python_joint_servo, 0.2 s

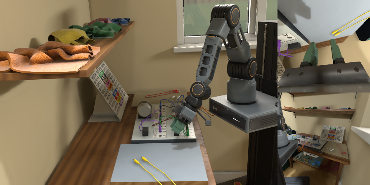R joints -25 27 126 80 -20 -38, 496 132 129, 58 -10 -81, 34 93 12, 34. Torso joints 498. Base. Camera 1025 1191 676, -32 -90 -31, -93 35 -6
arm.servo_j([-0.435, 0.473, 2.195, 1.395, -0.351, -0.662])
arm.gripper.move(0.034)
torso.move(0.498)
base.move(0.000, 0.000, 0.000)

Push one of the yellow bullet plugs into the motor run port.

arm.servo_j([-0.384, 0.482, 2.178, 1.164, -0.253, -0.636])
